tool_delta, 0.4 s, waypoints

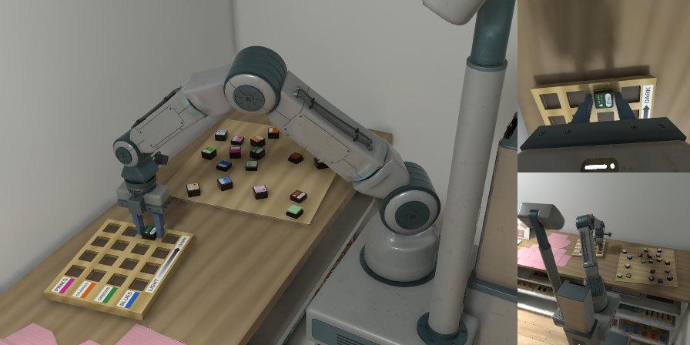R -295 839 1084, 0 100 0, 95 0 -32, 41. Base. Camera 877, -3 54 84, 100 5 0

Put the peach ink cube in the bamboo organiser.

R500500483500500498500 B500500500
